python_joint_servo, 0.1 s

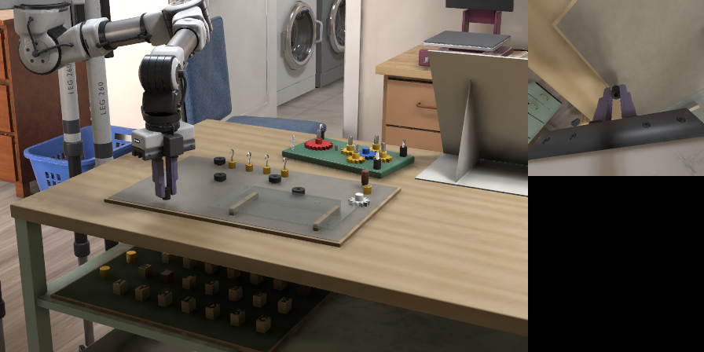R joints -51 103 98 90 77 83 -48, 793 59 43, 0 0 -100, -18 98 0, 15. Torso joints 607. Base. Camera 2261 -522 604, -83 45 -32, 48 88 -1
arm.servo_j([-0.887, 1.804, 1.705, 1.576, 1.338, 1.442, -0.838])
arm.gripper.move(0.015)
torso.move(0.607)
base.move(0.000, 0.000, 0.000)

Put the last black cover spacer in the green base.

arm.servo_j([-0.968, 1.851, 1.655, 1.599, 1.294, 1.485, -0.779])
arm.gripper.move(0.000)
